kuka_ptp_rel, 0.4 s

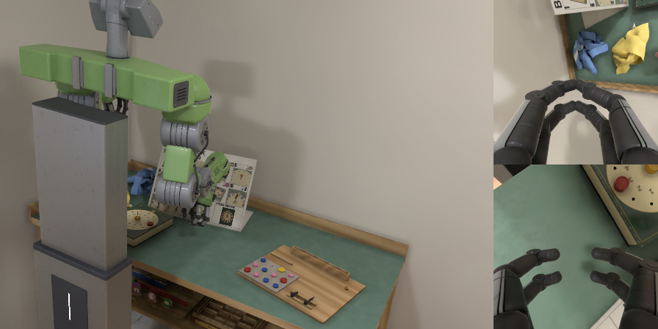R joints -16 -14 76 24 62 -126 4, 414 -25 873, -32 22 -92, 54 84 1, 39, tips 18 -27 131, 18 28 131, -18 28 131, -18 -28 131. L joints 36 -10 95 48 67 -133 13, 530 426 1189, 52 1 -85, -84 17 -51, 0, tips 19 4 146, 18 -5 145, -18 -5 146, -18 4 146. Torso joints 783. Base. Camera -1028 -926 1816, 84 40 -37, 46 -88 9

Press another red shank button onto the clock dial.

R: PTP_REL {A1 14.35, A2 -4.58, A3 2.84, A4 0.67, A5 0.99, A6 -2.65, A7 -3.97}
R: GRIP(39.1)
